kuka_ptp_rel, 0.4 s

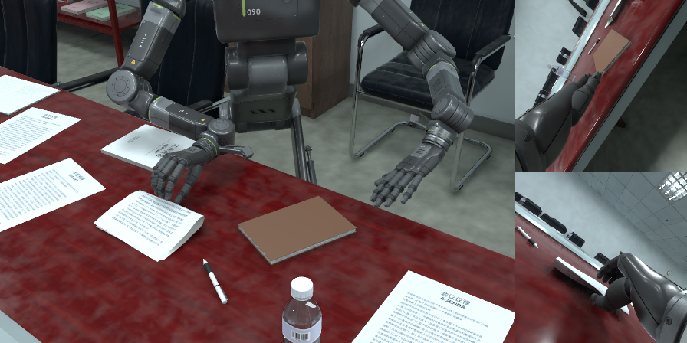R joints 28 34 -63 97 -46 -93 100, 512 -285 39, 57 -47 -67, 52 -43 74, 32, tips 15 23 125, 21 70 125, 4 71 126, -12 71 122, -28 73 109. L joints 45 38 -43 66 89 -50 -70, 598 245 20, 30 -6 -95, -41 90 -19, 29, tips 56 -104 74, 27 -143 97, 4 -154 102, -18 -145 98, -40 -121 88. Torso joints 288. Camera 1675 -189 796, -85 7 -52, 11 99 -4

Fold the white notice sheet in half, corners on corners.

R: PTP_REL {A1 1.60, A2 2.00, A3 4.57, A4 10.86, A5 12.21, A6 -3.70, A7 -9.19}
R: GRIP(32.6)
L: GRIP(29.2)
